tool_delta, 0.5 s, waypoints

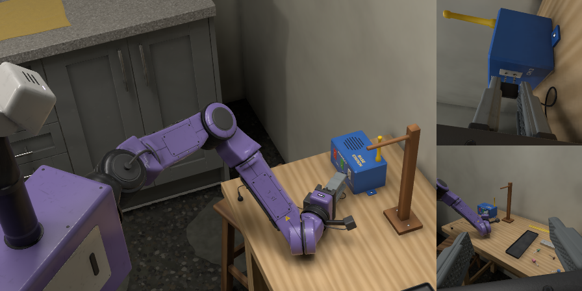R -146 956 624, 62 7 78, 77 -24 -59, 94. L 198 1289 1320, 52 0 85, 0 100 0, 23. Camera 1339, -5 65 75, 100 8 0

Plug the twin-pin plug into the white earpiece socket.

R500500500 L504500505500500500477
